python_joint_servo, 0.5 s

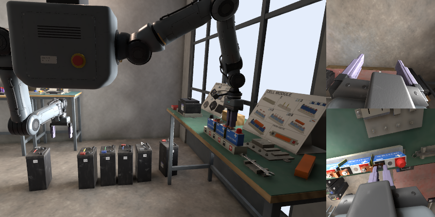R joints 29 126 -80 106 -39 19 164, 120 -687 939, 0 0 -100, -99 -14 0, 16. L joints 4 1 0 97 5 -100 -5, 454 259 751, 0 0 -100, 0 -100 0, 94. Torso joints 419. Base. Camera -770 -295 1175, 98 -7 -19, -6 -100 3
right.servo_j([0.501, 2.206, -1.400, 1.853, -0.676, 0.334, 2.871])
right.gripper.move(0.016)
left.servo_j([0.066, 0.014, 0.004, 1.685, 0.079, -1.751, -0.083])
left.gripper.move(0.094)
torso.move(0.419)
base.move(0.000, 0.000, 0.000)

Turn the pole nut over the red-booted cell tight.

right.servo_j([0.295, 2.246, -1.373, 1.860, -0.484, 0.390, 1.943])
left.servo_j([0.066, 0.015, 0.004, 1.686, 0.079, -1.752, -0.083])
